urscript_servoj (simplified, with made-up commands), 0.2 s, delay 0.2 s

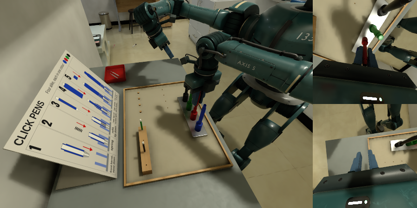R joints 110 62 -100 97 -53 115 -122, 355 -312 181, -51 15 -85, 28 96 0, 20. L joints 100 8 -91 90 99 -91 166, 419 -43 123, 1 0 -100, -99 10 -1, 14. Torso joints 257. Base. Camera 737 210 503, -34 -61 -72, -85 52 -3
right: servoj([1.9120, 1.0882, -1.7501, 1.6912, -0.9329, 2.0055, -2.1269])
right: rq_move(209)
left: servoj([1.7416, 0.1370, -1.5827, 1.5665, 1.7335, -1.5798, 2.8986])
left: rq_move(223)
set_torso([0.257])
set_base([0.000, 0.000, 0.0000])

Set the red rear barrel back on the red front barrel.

right: servoj([1.9104, 1.0892, -1.7506, 1.6921, -0.9338, 2.0036, -2.1280])
left: servoj([1.7391, 0.1382, -1.6029, 1.5714, 1.7312, -1.5588, 2.8992])
left: rq_move(237)
set_torso([0.258])
set_base([0.000, 0.000, -0.0001])
